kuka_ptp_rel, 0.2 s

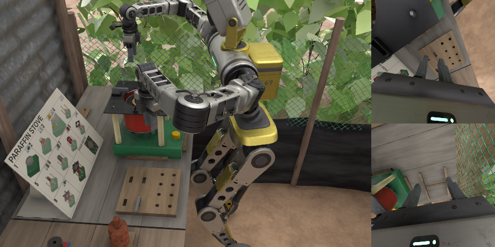R joints 112 69 -104 100 -81 95 42, 423 -363 236, 0 0 -100, -20 -98 0, 64. L joints 110 46 -102 121 -77 85 -73, 362 150 216, 0 -1 -100, -56 83 0, 25. Torso joints 396. Base. Camera 363 1114 947, -10 -79 -60, -99 13 0

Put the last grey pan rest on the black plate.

R: PTP_REL {A1 -0.01, A2 -0.05, A3 0.00, A4 -0.04, A5 0.01, A6 0.00, A7 0.01}
L: PTP_REL {A1 -2.02, A2 4.98, A3 -2.77, A4 -0.58, A5 -4.07, A6 -1.35, A7 2.98}
